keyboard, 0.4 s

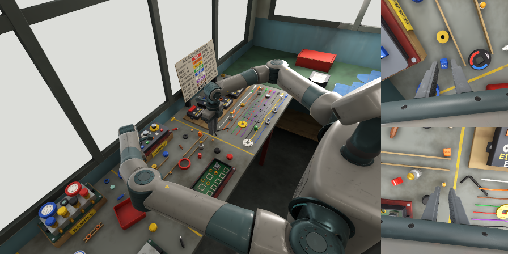R 63 824 831, 0 100 0, 63 0 77, 20. L -311 872 631, -1 100 0, 58 0 -81, 30. Camera 907, -5 69 73, 100 7 0

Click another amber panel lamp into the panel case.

R> f13 s1 z4
